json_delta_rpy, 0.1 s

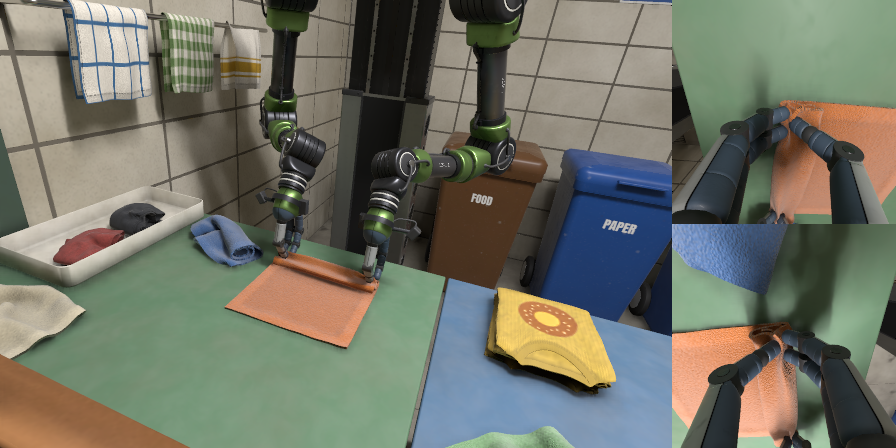R 317 -89 832, 1 0 -100, -100 0 -1, 1, tips 0 -12 146, 12 6 148, -12 6 147. L 316 118 831, 1 0 -100, 100 -1 1, 0, tips 0 14 145, 12 -3 147, -12 -2 146. Base. Camera 1011 264 1273, -86 -29 -43, -36 93 8

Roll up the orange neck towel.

{"right": {"position": {"x": -0.4, "y": 0.2, "z": 2.3}, "rotation": {"roll": 0.2, "pitch": 2.0, "yaw": 0.0}, "grip": 0.00}, "left": {"position": {"x": -0.2, "y": 0.1, "z": 2.3}, "rotation": {"roll": 0.2, "pitch": 1.9, "yaw": 0.0}}}
